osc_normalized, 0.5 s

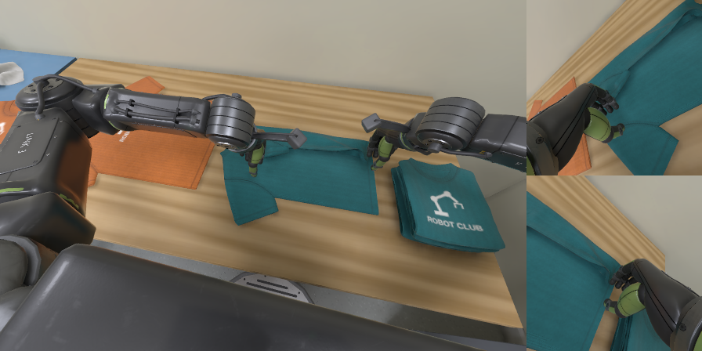R 483 -187 63, -9 -1 -100, 100 5 -9, 30, tips 15 24 124, 21 69 125, 4 69 125, -13 70 122, -27 72 109. L 394 104 64, -15 -1 -99, -99 -4 15, 31, tips 15 -24 124, 21 -70 125, 4 -70 125, -13 -70 122, -28 -71 109. Base. Head 13 57. Camera 101 16 492, 53 13 -84, 23 -97 0

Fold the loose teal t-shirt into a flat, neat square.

[-0.047, -0.002, 0.028, 0.000, -0.011, 0.000, 0.38, 0.000, 0.000, 0.000, 0.000, 0.000, 0.000, 0.000, 0.000, 0.000, 0.000, 0.000, 0.000, 0.000, 0.000, 0.000, -0.049, 0.000, 0.022, 0.000, -0.011, 0.000, 0.36, 0.000, 0.000, 0.000, 0.000, 0.000, 0.000, 0.000, 0.000, 0.000, 0.000, 0.000, 0.000, 0.000, 0.000, 0.000, -0.567, 0.000, 0.000, 0.000, 0.000]
